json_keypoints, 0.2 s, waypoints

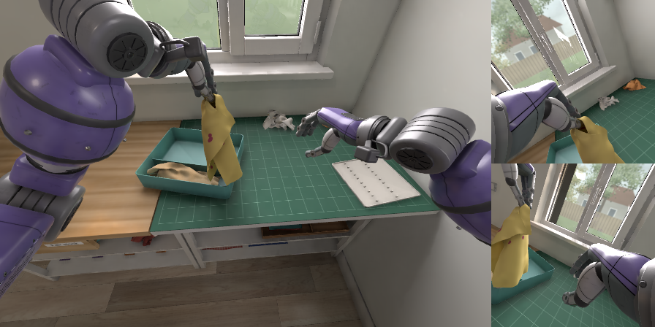R 529 -129 232, 32 37 -87, 87 26 42, 39, tips 15 20 124, 21 74 126, 4 74 125, -13 74 122. L 553 94 343, 36 -19 -91, -93 5 -37, 0, tips 15 -38 126, 22 -51 126, 2 -47 125, -13 -47 122. Base. Head 2 45. Camera 169 3 515, 71 3 -71, 4 -100 0
{"right": {"points": [490.6, -173.1, 337.1, 503.1, -136.9, 219.6, 554.7, -121.5, 244.8], "thumb": [14.8, 19.8, 124.1], "index": [20.8, 74.1, 125.5], "middle": [3.9, 74.3, 125.3], "ring": [-12.6, 74.4, 121.9]}, "left": {"points": [510.2, 116.8, 452.3, 544.0, 94.3, 338.9, 562.5, 93.2, 346.4], "thumb": [14.9, -37.6, 125.6], "index": [22.4, -50.6, 125.8], "middle": [2.2, -47.2, 125.1], "ring": [-12.8, -46.8, 121.9]}, "base": [0.0, 0.0, 0.000], "head": [0.036, 0.784]}

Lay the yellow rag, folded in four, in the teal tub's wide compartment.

{"right": {"points": [489.9, -173.3, 337.6, 502.2, -137.1, 220.0, 554.0, -121.9, 245.2], "thumb": [14.9, 19.5, 124.2], "index": [20.8, 74.3, 124.8], "middle": [3.9, 74.4, 125.3], "ring": [-12.6, 74.5, 121.8]}, "left": {"points": [509.9, 116.3, 453.1, 543.1, 93.9, 339.5, 561.6, 92.8, 346.9], "thumb": [19.8, -75.3, 106.7], "index": [17.9, -27.9, 114.8], "middle": [5.4, -37.2, 119.3], "ring": [-12.8, -46.7, 122.0]}, "base": [-13.7, -44.6, 0.031], "head": [0.034, 0.784]}
